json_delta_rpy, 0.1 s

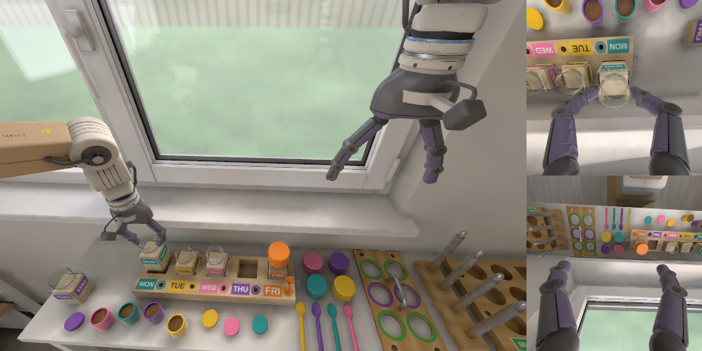R 375 -163 446, 0 0 -100, 0 100 0, 126, tips 0 -74 146, 0 74 147. L 437 331 153, 0 0 -100, 1 100 0, 43, tips 0 30 146, 0 -30 147. Base. Camera 107 6 645, 79 4 -61, 5 -100 0

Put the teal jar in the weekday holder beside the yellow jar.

{"left": {"position": {"x": -0.5, "y": -0.1, "z": -4.1}, "rotation": {"roll": 0.0, "pitch": 0.0, "yaw": 0.3}, "grip": 0.23}}
